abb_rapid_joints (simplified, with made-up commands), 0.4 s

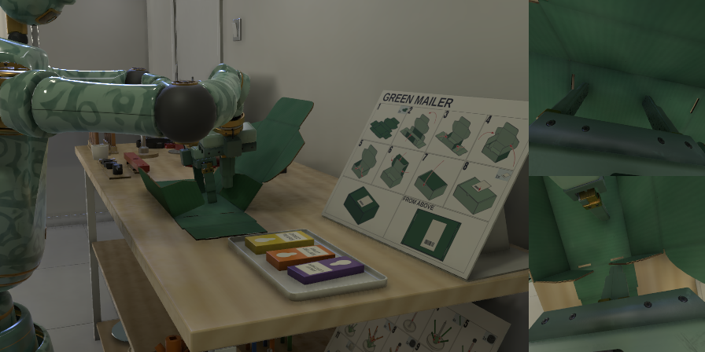R joints 103 44 -84 109 120 -93 3, 525 -129 77, 8 28 -96, 100 0 8, 0. L joints 106 19 -98 99 111 -97 109, 526 38 16, 13 0 -99, -3 -100 0, 96. Torso joints 186. Base. Camera 149 -1299 332, 36 91 -19, 93 -37 0
T_ROB_R: MoveAbsJ [102.9,43.6,-83.7,109.2,119.9,-93.0,2.6], v10, fine, tool0;
T_ROB_R: g_MoveTo 0.0;
T_ROB_L: MoveAbsJ [106.1,19.0,-97.6,99.3,110.9,-97.3,109.4], v10, fine, tool0;
T_ROB_L: g_MoveTo 96.0;
Set_torso [186.1];
Set_base [0.0,0.0,0.0];

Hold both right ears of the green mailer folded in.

T_ROB_R: MoveAbsJ [119.5,35.9,-93.4,114.0,131.7,-107.3,22.0], v200, fine, tool0;
T_ROB_L: MoveAbsJ [105.0,18.8,-97.8,98.9,110.0,-96.7,108.8], v20, fine, tool0;
T_ROB_L: g_MoveTo 95.9;
Set_base [-0.1,-0.1,0.0];
